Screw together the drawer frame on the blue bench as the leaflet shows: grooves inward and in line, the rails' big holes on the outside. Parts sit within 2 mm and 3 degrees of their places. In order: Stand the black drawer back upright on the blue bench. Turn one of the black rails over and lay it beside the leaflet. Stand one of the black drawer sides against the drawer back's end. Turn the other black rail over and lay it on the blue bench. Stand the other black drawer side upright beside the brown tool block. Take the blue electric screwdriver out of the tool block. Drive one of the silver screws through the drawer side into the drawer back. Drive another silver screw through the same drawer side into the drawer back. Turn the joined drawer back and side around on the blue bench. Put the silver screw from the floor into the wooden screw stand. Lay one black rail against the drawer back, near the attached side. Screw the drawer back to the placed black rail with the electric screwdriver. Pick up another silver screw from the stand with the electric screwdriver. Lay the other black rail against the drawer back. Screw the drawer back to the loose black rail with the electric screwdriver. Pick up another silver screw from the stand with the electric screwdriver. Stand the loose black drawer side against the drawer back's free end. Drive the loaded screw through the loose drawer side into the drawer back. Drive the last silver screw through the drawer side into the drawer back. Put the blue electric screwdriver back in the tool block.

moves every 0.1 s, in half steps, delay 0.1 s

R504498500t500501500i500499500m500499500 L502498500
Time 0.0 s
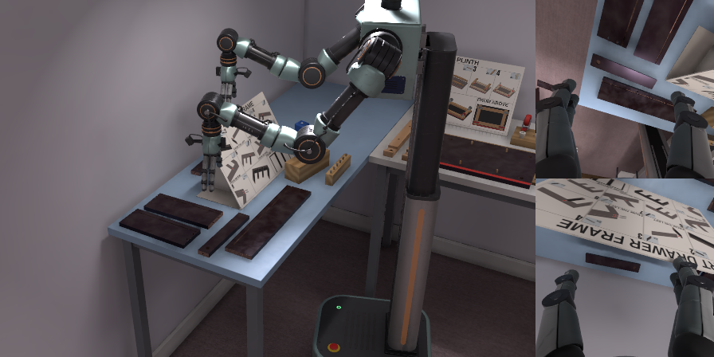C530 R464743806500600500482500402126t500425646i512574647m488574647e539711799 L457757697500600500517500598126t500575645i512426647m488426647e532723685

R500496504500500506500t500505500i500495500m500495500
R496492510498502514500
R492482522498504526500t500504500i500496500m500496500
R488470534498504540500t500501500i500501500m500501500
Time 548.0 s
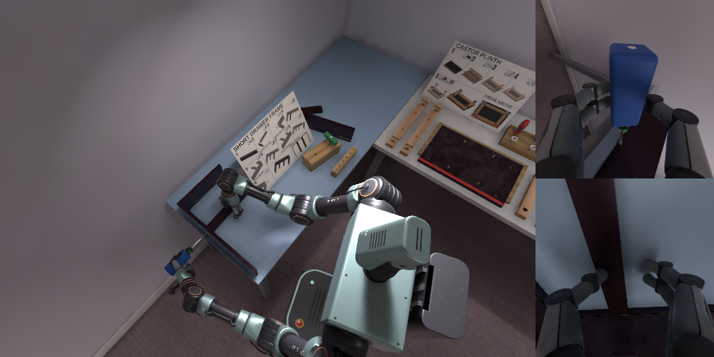C561 R444807378490599487576499435049t500467645i512534647m488533647e522766360 L391813322452553570457417535035t500528646i512476645m488476645e492775252

L509506523
hold
hold
hold
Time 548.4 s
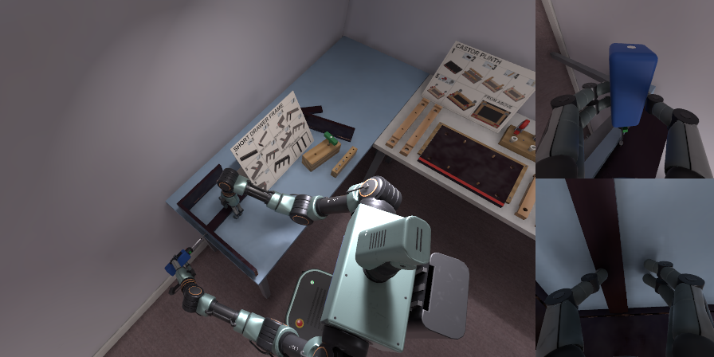C561 R444807378490599487576500435049t500467645i512534647m488533647e522766360 L391813322452554570457417535035t500528646i512476645m488476645e492775252

hold
hold
hold
hold
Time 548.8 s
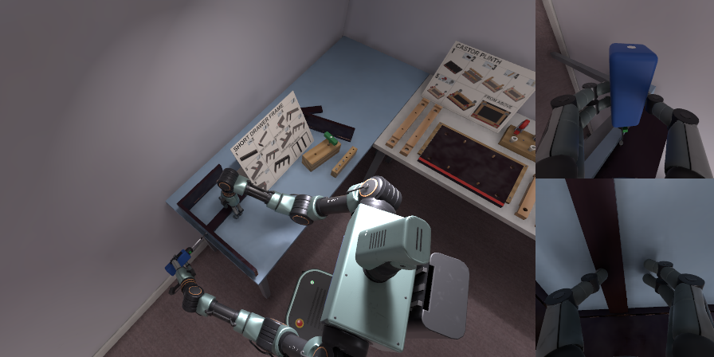C561 R444807378490599487576500435049t500467645i512534647m488533647e522766360 L391813322453554570456417535035t500528646i512476645m488476645e492775252

hold
L509504523
hold
hold
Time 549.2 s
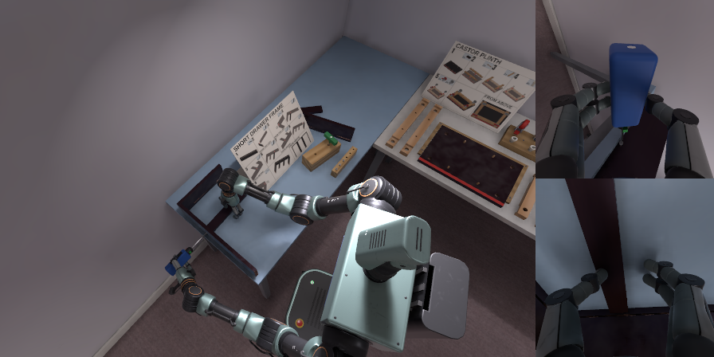C561 R444807378490599487576500435049t500467645i512534647m488533647e522766360 L391813322453554570456417535035t500528646i512476645m488476645e492775252

hold
hold
hold
hold
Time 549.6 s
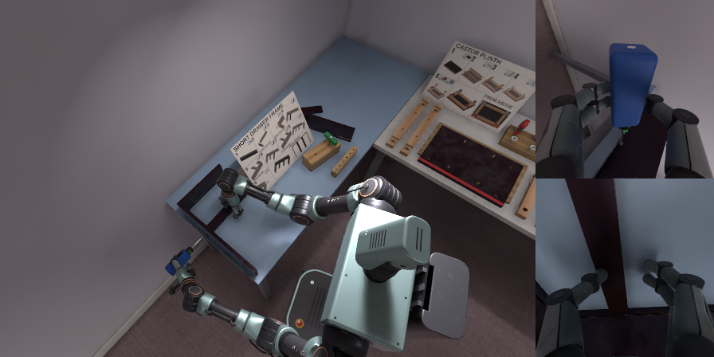C561 R444807378490599487576500435049t500467645i512534647m488533647e522766360 L391813322453554570456417535035t500528646i512476645m488476645e492775252

hold
hold
hold
hold
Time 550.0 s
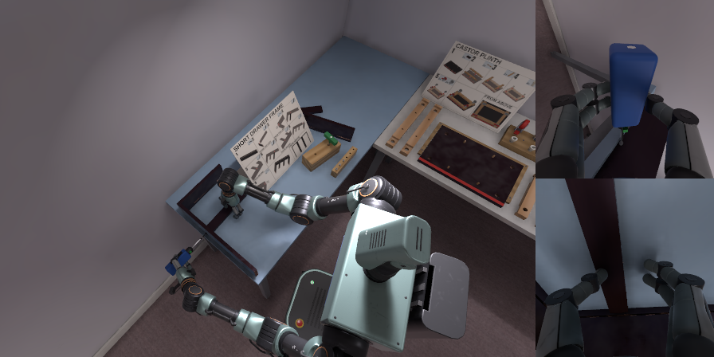C561 R444807378490599487576500435049t500467645i512534647m488533647e522766360 L392813322453554570456417535036t500528646i512476645m488476645e492775252

hold
hold
hold
hold
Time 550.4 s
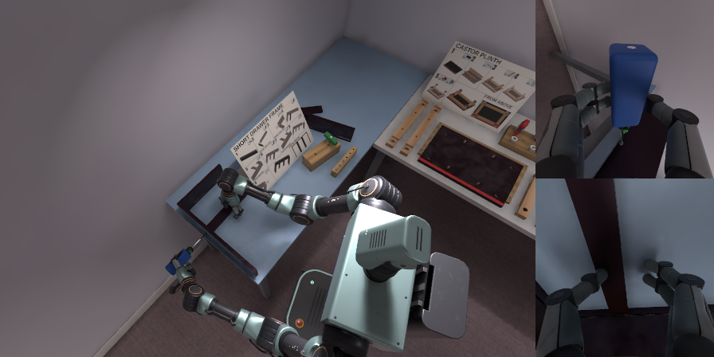C561 R444807378490599487576500435049t500467645i512534647m488533647e522766360 L392813322453554570456417535036t500528646i512476645m488476645e492775252

hold
hold
hold
hold
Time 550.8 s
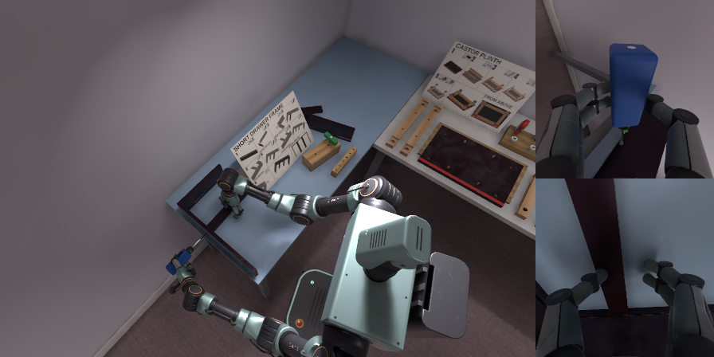C561 R444807378490599487576500435049t500467645i512534647m488533647e522766360 L392813323453554570456417535036t500528646i512476645m488476645e492775253

hold
hold
hold
hold
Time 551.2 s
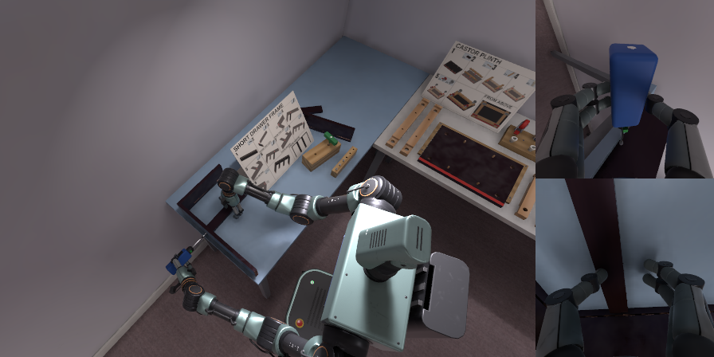C561 R444807378490599487576500435049t500467645i512534647m488533647e522766360 L392813323453554570456417535036t500528646i512476645m488476645e492775253

hold
hold
hold
hold
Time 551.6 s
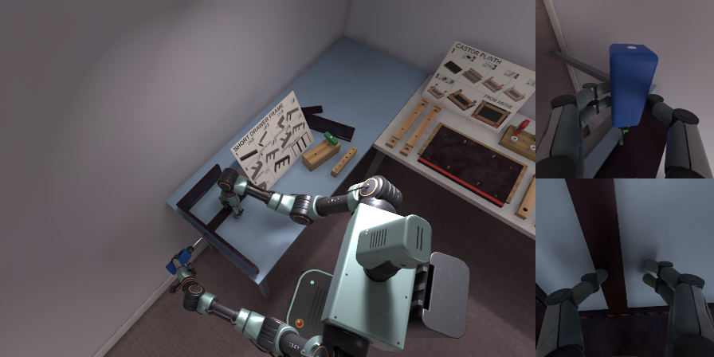C561 R444807378490599487576500435050t500467645i512534647m488533647e522766360 L392813323453554570456417535036t500528646i512476645m488476645e492775253

hold
Rt500488504
hold
hold
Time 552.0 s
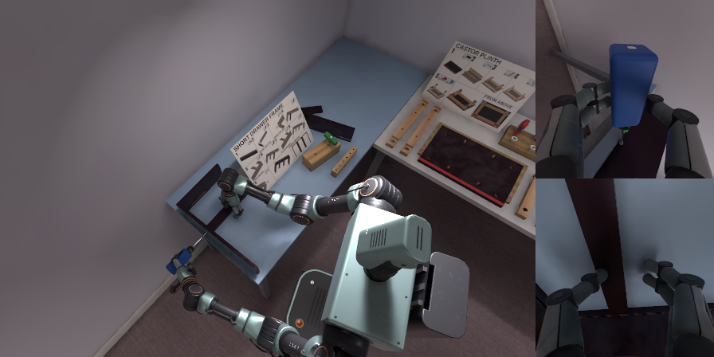C561 R444807378490599487576500435050t500467645i512534647m488533647e522766360 L392813323453554570456417535036t500528646i512476645m488476645e492775253

hold
hold
hold
hold
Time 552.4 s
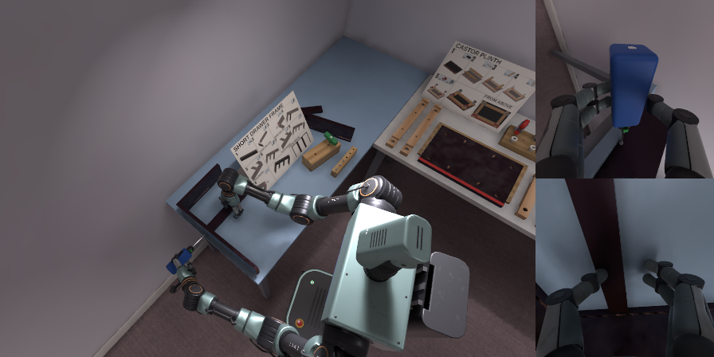C561 R444807378490599487576500435050t500467645i512534647m488533647e522766360 L392813323453554570456417535036t500528646i512476645m488476645e492775253

hold
hold
Rt500488503
hold
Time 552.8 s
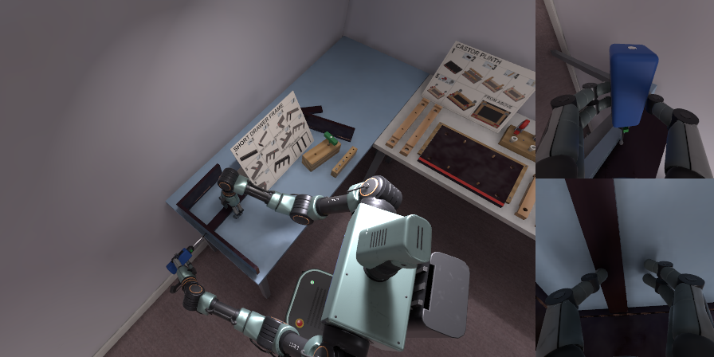C561 R444807378490599487576500435050t500467645i512534647m488533647e522766360 L392813323454554570456417535036t500529646i512476645m488476645e492775253

hold
L501502512
hold
Rt500489504
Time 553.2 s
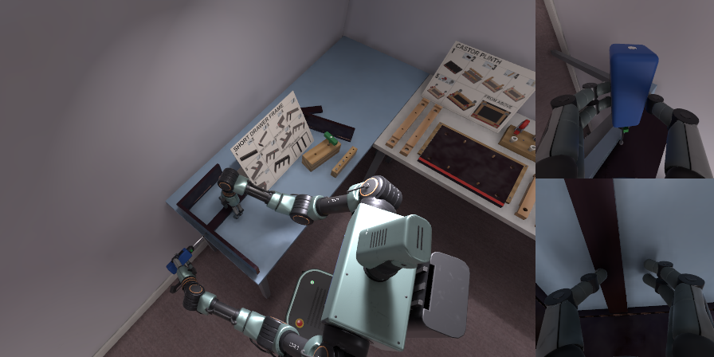C561 R444807378490599487576500435050t500466645i512534647m488533647e522766360 L392813323454554570456417535036t500529646i512476645m488476645e492775253

hold
hold
hold
Rt500489503
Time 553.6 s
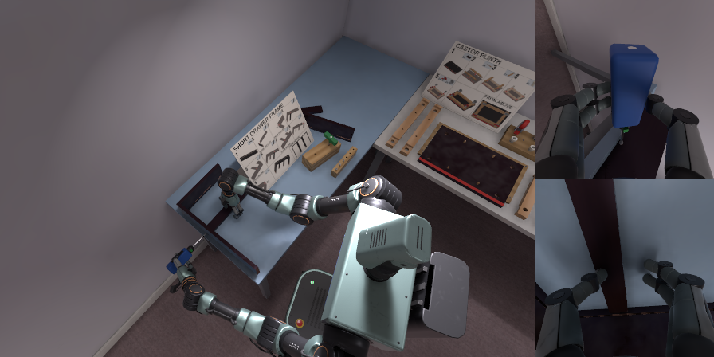C561 R444807378490599487576500435050t500467645i512534647m488533647e522766360 L392813323454554570456417535036t500529646i512476645m488476645e492775253

L503502514
L505502515
Rt500490504 L506502519
L506504519
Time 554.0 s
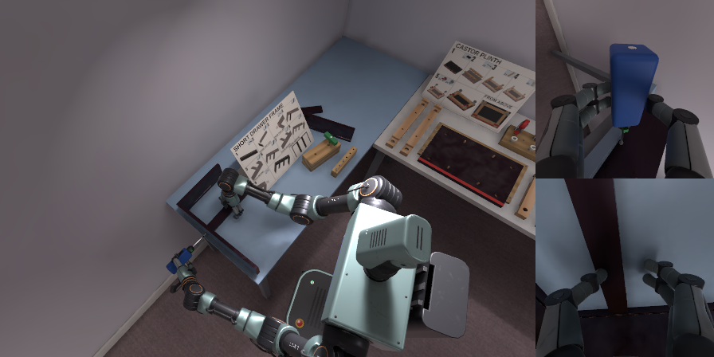C561 R444807378490599487576500435050t500467645i512534647m488533647e522766360 L393813323453554570456417535036t500529646i512476645m488476645e492775253

L508504521
hold
L508502521t500458477i500529490m500529490
hold
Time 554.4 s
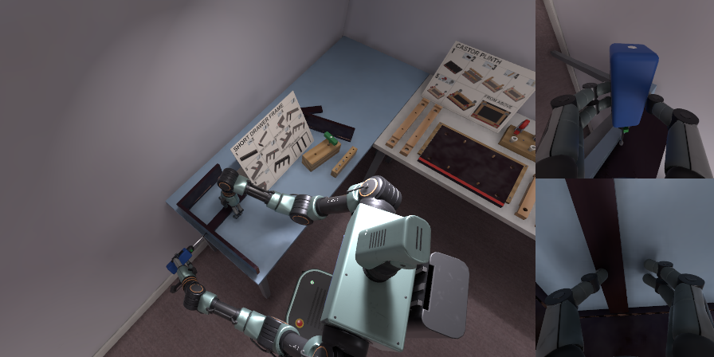C561 R444807378490599488576500435049t500467645i512534647m488533647e522766360 L393813324453554569456417535036t500529646i512476645m488476645e492775253

L509502523
hold
Rt500489504 L510504520
hold
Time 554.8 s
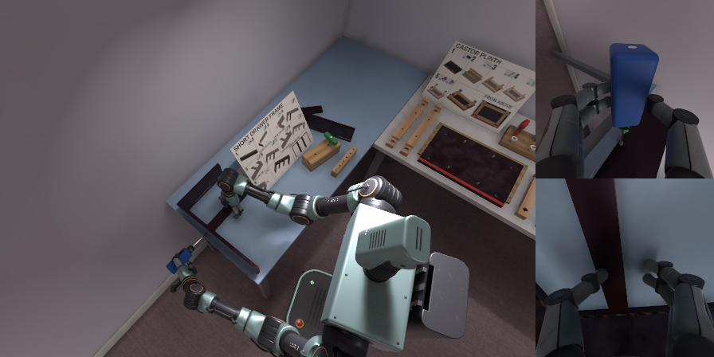C561 R444807378490599488576500435049t500467645i512534647m488533647e522766360 L393813324453555569456417535036t500529646i512476645m488476645e492775253

hold
hold
L509502523
hold
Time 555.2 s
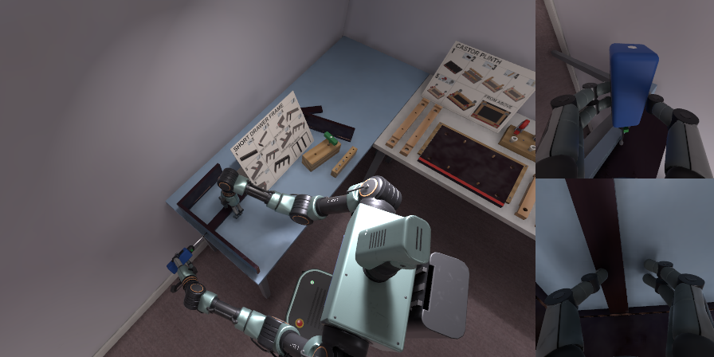C561 R444807378490599488576500435049t500467645i512534647m488533647e522766360 L393813324453555569456417535036t500529646i512476645m488476645e493775253

hold
hold
Rt500488504
hold
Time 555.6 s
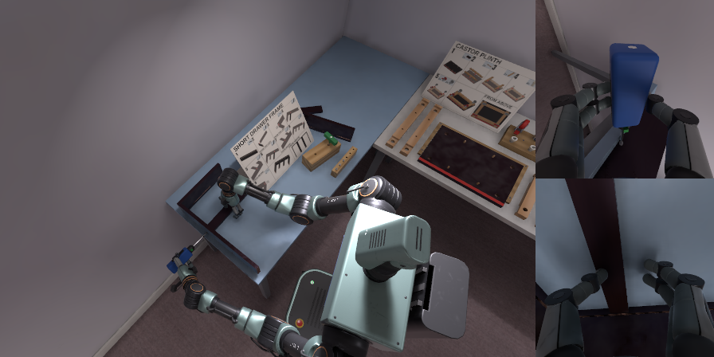C561 R444807378490599488576500435049t500467645i512534647m488533647e522766360 L393813324453555569456418535036t500529646i512476645m488476645e493775254

L508504521
hold
L510502520
hold
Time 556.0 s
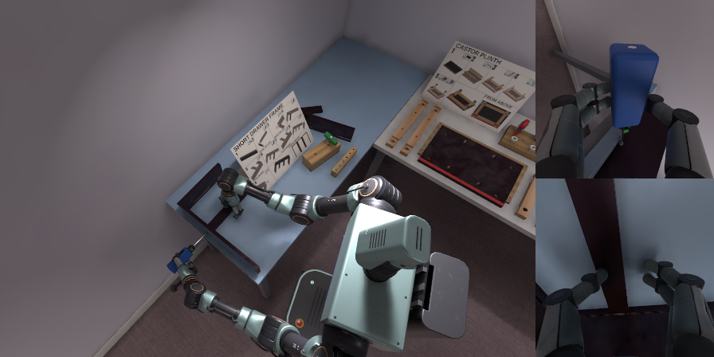C561 R444807378490599488576500435049t500467645i512534647m488533647e522766360 L393813324453555569456418535036t500529646i512476645m488476644e493775254

hold
L509504523
hold
hold
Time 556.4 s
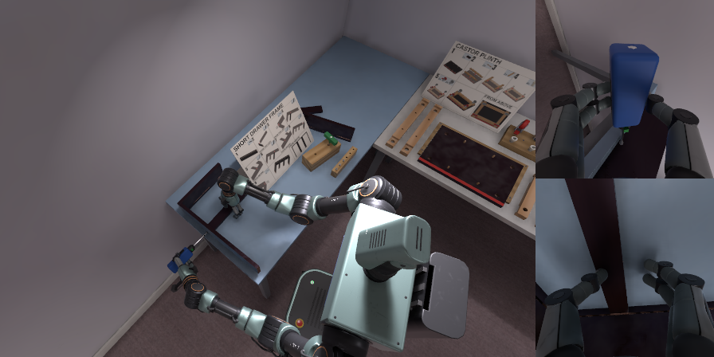C561 R444807378490599488576500435049t500467645i512534647m488533647e522766360 L393813324453555569455418535036t500529646i512476644m488476644e493775254

hold
hold
hold
L511502522
hold
hold
L509502523
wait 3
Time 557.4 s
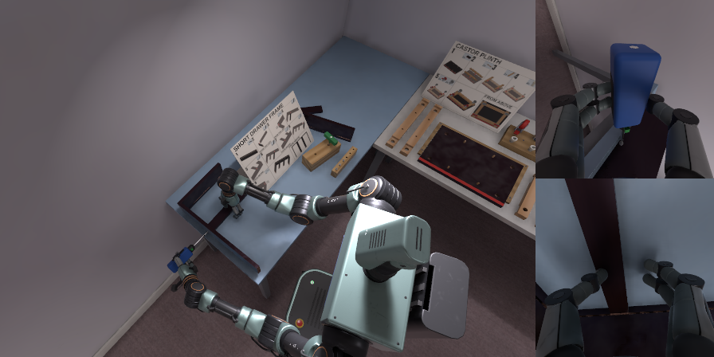C561 R444807378490599488576500435049t500467645i512534647m488533647e522766360 L393813325453556569455418536036t500530646i512477644m488477644e493775254

L506502517502502498500
L503500514496502491500
Rt500488504 L501498514493502487500
L499502513491502488500
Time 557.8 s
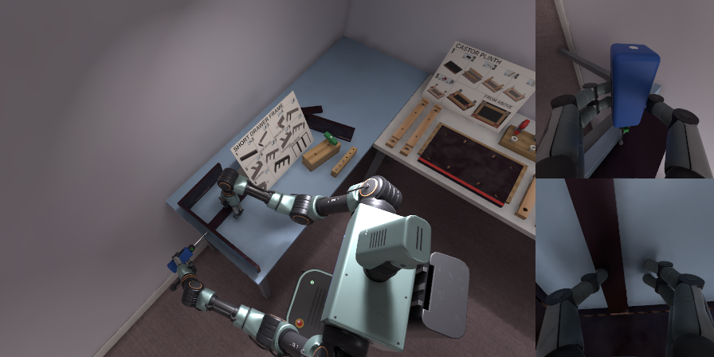C561 R444807378490599487576500435049t500467645i512534647m488533647e522766360 L393813324457561567451422539036t500529646i512476644m488477644e491774255

L499504513494502489500i500530488m500530488
L501502512496500491500
Lt500460479i500532487m500532487
L500504510500500498500
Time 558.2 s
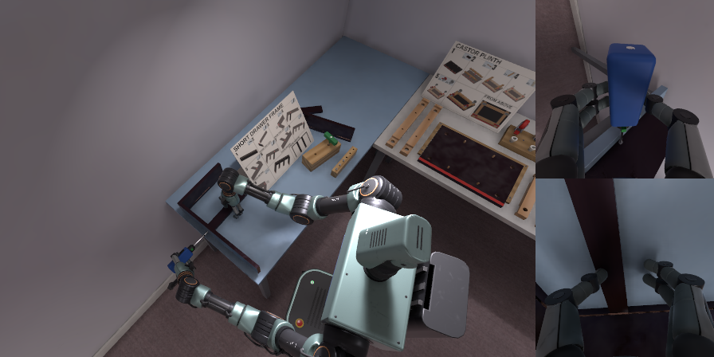C561 R444807378490599487576500435050t500467645i512534647m488533647e522766360 L393813325462568563445429544035t500527645i512475645m488475646e488771257

hold
hold
Rt500489504 L500504510499500496500
L500504510496500493500m500533486
L498504509
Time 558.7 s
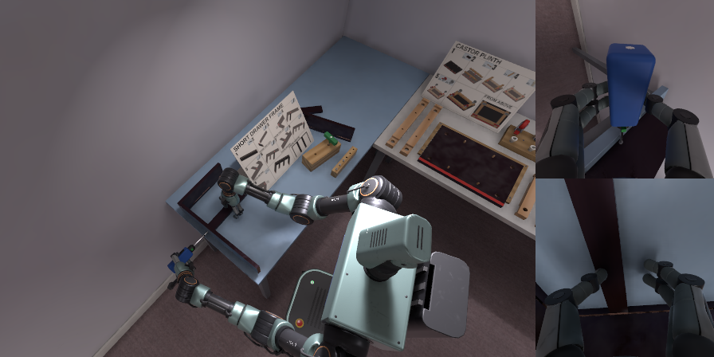C561 R444807378490599487576500435050t500467645i512534647m488533647e522766360 L393813324462569562445429544035t500527645i512475646m488475646e487770257

L495506505
L490506500
L487504495
L481504488502500502500t500461480i500533486m500534485
